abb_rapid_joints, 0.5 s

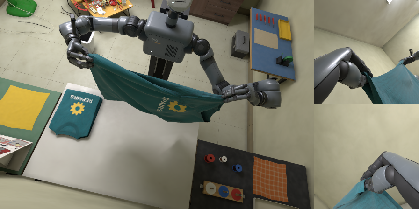R joints 4 77 36 122 112 -34 74, 516 -270 703, 23 97 0, 95 -23 19, 0, tips 14 40 123, 24 49 124, 6 52 125, -13 48 121. L joints 47 47 36 93 121 -85 -21, 503 306 706, 26 -87 -42, -11 41 -91, 0, tips 10 -44 122, 23 -47 124, 6 -56 127, -13 -47 121. Torso joints 751. Base. Camera 896 24 1324, -40 3 -92, -24 96 13
T_ROB_R: MoveAbsJ [4.4,77.3,35.8,122.4,111.7,-34.1,73.6], vmax, fine, tool0;
T_ROB_R: g_MoveTo 0.0;
T_ROB_R: Set_thumb [14.0,40.5,123.3];
T_ROB_R: Set_index [23.6,48.9,124.4];
T_ROB_R: Set_middle [5.6,51.7,125.1];
T_ROB_R: Set_ring [-12.6,47.7,121.0];
T_ROB_L: MoveAbsJ [47.3,47.1,35.9,93.3,121.3,-85.5,-21.1], vmax, fine, tool0;
T_ROB_L: g_MoveTo 0.0;
T_ROB_L: Set_thumb [9.9,-43.6,122.0];
T_ROB_L: Set_index [23.5,-46.9,123.7];
T_ROB_L: Set_middle [5.6,-56.1,127.4];
T_ROB_L: Set_ring [-12.6,-47.4,121.4];
Set_torso [751.2];
Set_base [0.0,0.0,0.0];

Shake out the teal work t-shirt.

T_ROB_R: MoveAbsJ [2.0,73.2,45.0,125.6,116.0,-45.2,74.9], vmax, fine, tool0;
T_ROB_R: Set_thumb [23.1,80.5,100.4];
T_ROB_R: Set_index [21.8,24.2,111.1];
T_ROB_R: Set_middle [5.6,37.4,117.6];
T_ROB_R: Set_ring [-12.2,48.2,121.3];
T_ROB_L: MoveAbsJ [42.1,48.5,41.2,101.3,123.8,-86.2,-15.0], vmax, fine, tool0;
T_ROB_L: Set_thumb [23.5,-81.3,99.0];
T_ROB_L: Set_index [21.7,-24.3,110.9];
T_ROB_L: Set_middle [5.6,-37.9,117.4];
T_ROB_L: Set_ring [-12.1,-47.4,121.4];
Set_base [0.1,0.0,0.0];
